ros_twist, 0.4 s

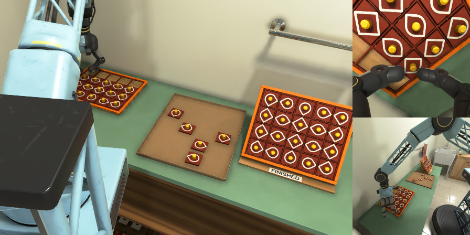R 826 208 48, -3 7 -100, -46 89 7, 18, tips 0 -23 158, 30 118 162, 0 19 160, -30 119 161. Camera -282 -245 772, 76 4 -64, 9 -100 4

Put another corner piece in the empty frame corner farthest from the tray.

twist: {linear: {x: -0.104, y: -0.205, z: 0.022}, angular: {x: 0.00, y: 0.00, z: 0.00}}
gripper: {position: 0.022}
thumb: {thumb_x: 0.000, thumb_y: 0.000, thumb_z: 0.000}
index: {index_x: 0.000, index_y: 0.006, index_z: -0.005}
middle: {middle_x: 0.000, middle_y: 0.000, middle_z: 0.000}
ring: {ring_x: 0.000, ring_y: 0.006, ring_z: -0.007}
